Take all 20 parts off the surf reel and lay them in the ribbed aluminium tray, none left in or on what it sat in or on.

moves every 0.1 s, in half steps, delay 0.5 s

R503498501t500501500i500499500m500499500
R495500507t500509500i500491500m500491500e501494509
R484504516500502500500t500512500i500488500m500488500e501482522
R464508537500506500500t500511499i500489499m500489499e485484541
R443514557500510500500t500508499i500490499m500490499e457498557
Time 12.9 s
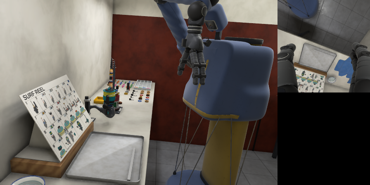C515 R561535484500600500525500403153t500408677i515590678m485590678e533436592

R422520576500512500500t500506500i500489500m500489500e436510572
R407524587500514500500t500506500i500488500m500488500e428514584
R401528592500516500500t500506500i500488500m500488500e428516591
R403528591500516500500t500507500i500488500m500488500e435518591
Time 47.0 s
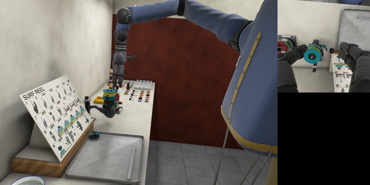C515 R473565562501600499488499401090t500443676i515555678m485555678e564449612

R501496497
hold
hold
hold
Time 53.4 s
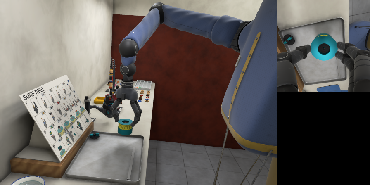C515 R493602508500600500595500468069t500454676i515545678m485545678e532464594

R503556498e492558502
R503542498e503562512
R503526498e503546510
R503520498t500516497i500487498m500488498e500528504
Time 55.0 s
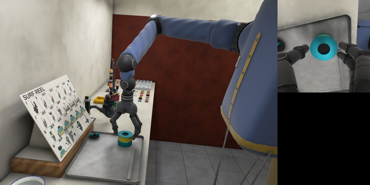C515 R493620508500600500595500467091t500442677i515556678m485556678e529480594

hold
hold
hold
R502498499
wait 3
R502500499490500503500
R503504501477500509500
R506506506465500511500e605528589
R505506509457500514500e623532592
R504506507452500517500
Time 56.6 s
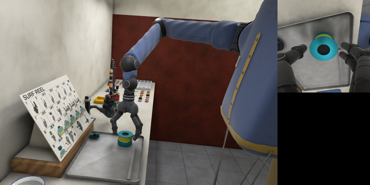C515 R494621508495598482595499468095t500441676i515558678m485558678e547485609

R502514508445502521500e593558529
R503512505451500519500e568552518
R503510505461500516500t500502500m500499500
R502506503474502511500t500506500i500496500m500495500
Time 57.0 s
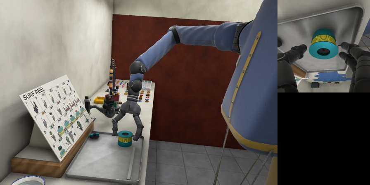C515 R494623509484585450595499468095t500441676i515558678m485558678e574498624

R502502499487502505500
Ri500496500m500495500
Rt500504500i500495500m500495500
R502498499t500504500m500495500
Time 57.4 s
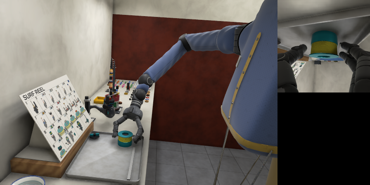C515 R494626510475561425595500468095t500441676i515558678m485558678e588507628

Rt500505500i500495500m500495500
Rt500505500i500495500m500495500
Rt500505500i500495500m500495500
Rt500505500i500495500m500495500
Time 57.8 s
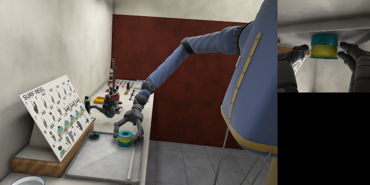C515 R494627510473553420595500468085t500446676i515554678m485553678e589510628

Rt500505500i500500499m500499500
Ri500496499m500496499
Rt500512498i500490499m500490499
Rt500519496i500484498m500484498
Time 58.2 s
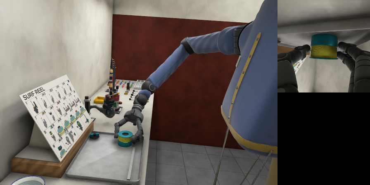C515 R494627510473553420595500467073t500452676i515548678m485547678e589510628

Rt500520496i500484498
Rt500521495i500482497m500483497
hold
Rt500521496
Ri500483498
hold
R501490497508498498500
R500480496519496493500
R499472494531494489500
R499468494543492486500
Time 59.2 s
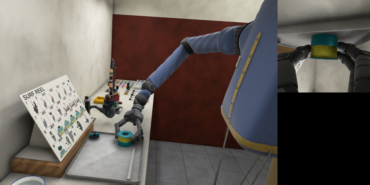C515 R494627510472553420595500467067t500456676i515546678m485544678e589510628

R498468492552488486500e414434476
R499472494555486484500
R497480495555486487500
R497484495555486487500
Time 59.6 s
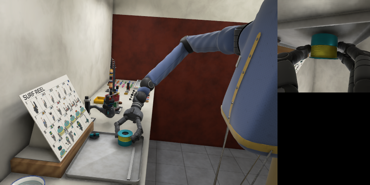C515 R494624510477563426595500469067t500456676i515546678m485544678e587505627

R500488496554486489500
R499488494554484489500e365454416
R500492493551486491500e367460404
R498494492550486494500e368458392
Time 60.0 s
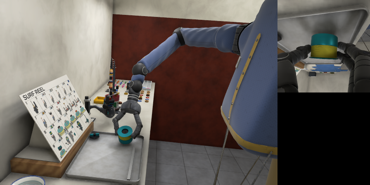C515 R493620510489587453597500477067t500456676i515546678m485544678e568492621

R499498494548486495500e373464382
R500500493548488495500
R502502492546488496500
R502502492546488499500
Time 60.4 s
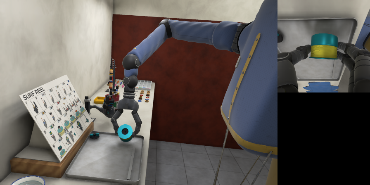C515 R493619510498599486599500487067t500456676i515546678m485544678e541482605

R500502493544490500500
R500502493539494500500e416492357
R500502493535496500500e428478361
R501498495531498501500e442472365
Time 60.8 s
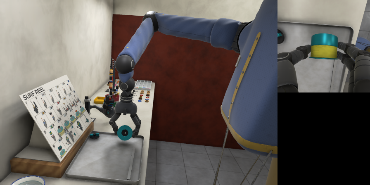C515 R493620510501598518600500496067t500456676i515546678m485544678e517476581

R504500495528498500500e451474364
R501500495525500499500e460478368
R501498495526500501500e465484365
R502500499523500500500e474492376
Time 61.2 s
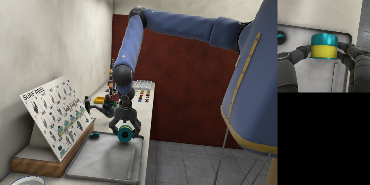C515 R493621509499590544600500501067t500456676i515546678m485544678e500473553

R503502505519500501500e483500408
R501502513513500499500
R501500518e497504488
R500500516e500500504
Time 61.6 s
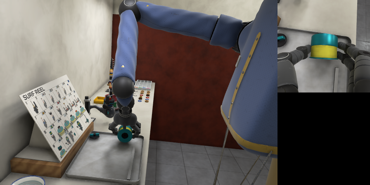C515 R493621509499580560600500502067t500456676i515546678m485544678e491468525

hold
hold
hold
hold
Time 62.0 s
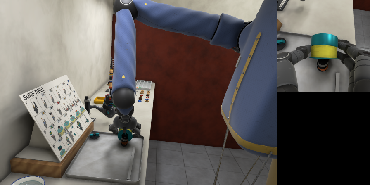C515 R493622512499574567600499502067t500456676i515546678m485544678e489468512

R502498499
R502502499
R502506499
R502508496
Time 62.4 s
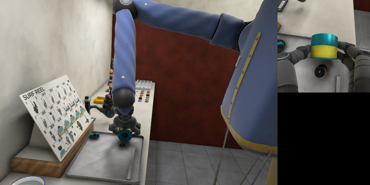C515 R493622513499574567600499502067t500456676i515546678m485544678e489467513

R502506496
R502506496
R501496497
hold
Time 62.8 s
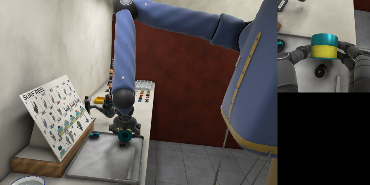C515 R493623513499574567600500502067t500456676i515546678m485544678e489468513

hold
hold
hold
hold
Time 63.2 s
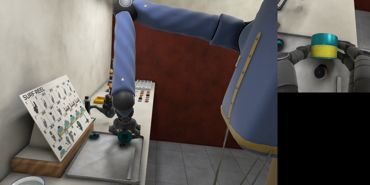C515 R493624513499574567600499502067t500455676i515546678m485544678e489469513

R504494491
R503492482
R502492476499500503500
R501494474
R502496471500500500500
R502498471
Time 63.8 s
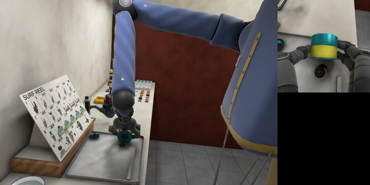C515 R493624513499574567600500502067t500455676i515546678m485544678e489469512

R502498471
R502496471
R502496471e498496469
R502496471e499490454
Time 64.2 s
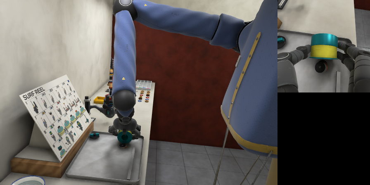C515 R493623509498574567600501502067t500455676i515546678m485544678e488469509

R502496471e500486452
R503496470e500490461
R502496471e501496469
R500498472e500502479
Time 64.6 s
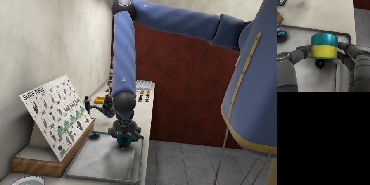C515 R493623503499574567600500502067t500455676i515546678m485544678e488470504

R500498472e499504482
R502496471
R503496470
R503498470
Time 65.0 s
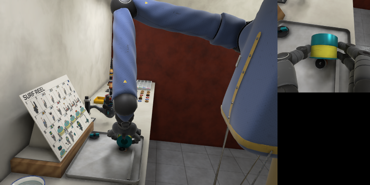C515 R493623497498574567600500502067t500455676i515546678m485544678e488467495

R502498471
R502496471
R502498471
R502498471
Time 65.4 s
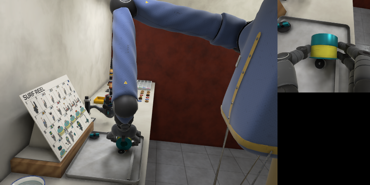C515 R493623492499574567600500502067t500455676i515546678m485544678e488468490

R502498471
R502496471
R503498473
R503498473
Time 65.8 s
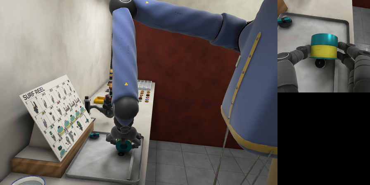C515 R494623486499574567600500502067t500455676i515546678m485544678e488469486

R502498471
R501498469e502502476
R502498471
R502498471
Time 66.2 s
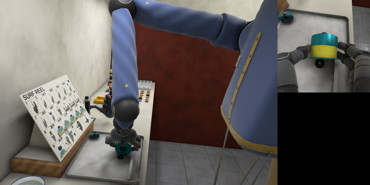C515 R494623480499574567600500502067t500455676i515546678m485544678e488470482

R503498473
R503496473
R502496471
R502496471
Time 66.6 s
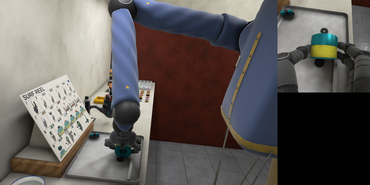C515 R494623475499574567600500502067t500455676i515546678m485544678e488470477

R502498476
R502498480
R502498487
hold
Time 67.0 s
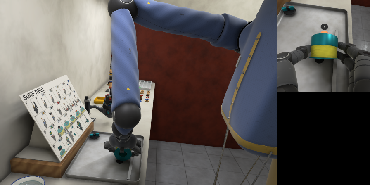C515 R494623469499574567600500502067t500455676i515546678m485544678e488471474

hold
hold
hold
hold
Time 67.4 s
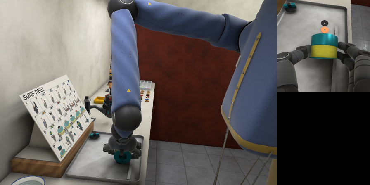C515 R494623464499574567600500502067t500455676i515546678m485544678e489472471

R501496502
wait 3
R501490497487502501500
R498484497472504500500e497458585
R496478498461506500500e503436612
